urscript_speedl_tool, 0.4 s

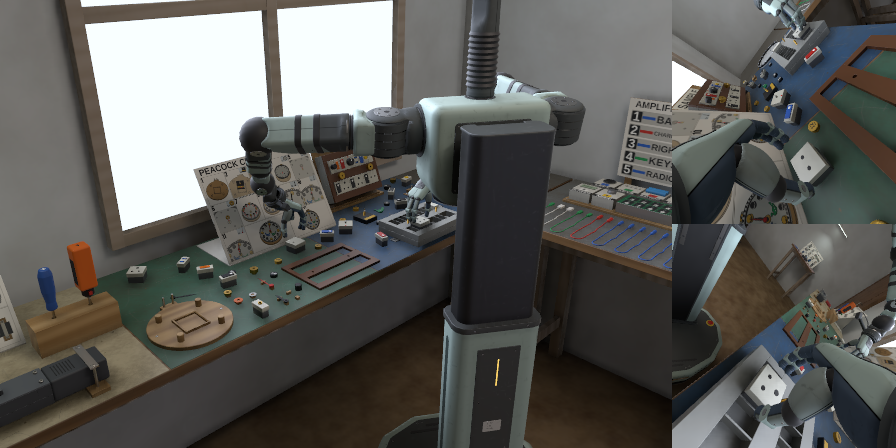R 247 727 1714, -4 100 -3, -73 -5 -68, 56, tips 13 5 104, 20 73 105, 5 74 105, -8 34 55. L -145 730 1633, 0 100 0, -65 0 -76, 58, tips 13 -4 104, 20 -75 105, 6 -74 105, -8 -34 55. Base. Camera 800, -1 40 92, 100 2 0

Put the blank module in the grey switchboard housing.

speedl(in_tool([0.000, -0.002, -0.007, 0.09, -0.02, 0.01]), a=5) # right
rq_move(78) # right
set_thumb([0.000, 0.000, 0.000]) # right
set_index([0.000, 0.000, 0.000]) # right
set_middle([0.000, 0.000, 0.000]) # right
set_ring([0.000, 0.000, 0.000]) # right
speedl(in_tool([0.000, 0.000, 0.000, 0.00, 0.00, 0.00]), a=5) # left
rq_move(71) # left
set_thumb([0.000, 0.000, 0.000]) # left
set_index([0.000, 0.000, 0.000]) # left
set_middle([0.000, 0.000, 0.000]) # left
set_ring([0.000, 0.000, 0.000]) # left
set_base([0.000, 0.000, 0.000])
